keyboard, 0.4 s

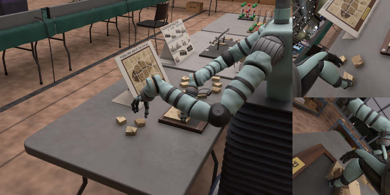R 212 730 1291, -12 97 -20, -46 -23 -86, 63, tips 13 1 105, 18 77 106, 4 77 106. L -10 668 1215, 0 100 1, 68 1 -74, 51, tips 13 -7 105, 18 -71 106, 3 -70 105. Base. Camera 771, 1 44 90, 100 -2 0

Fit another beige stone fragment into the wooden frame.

R> a3 r1 s6
